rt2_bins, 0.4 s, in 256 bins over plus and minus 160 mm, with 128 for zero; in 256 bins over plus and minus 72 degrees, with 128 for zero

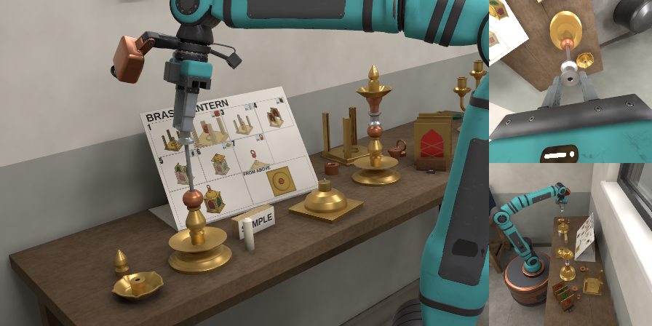R 363 333 291, 0 26 -96, -100 0 0, 34. Camera -636 690 516, 86 -42 -29, -46 -89 -9

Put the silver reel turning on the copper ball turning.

0 128 127 98 136 128 128 183
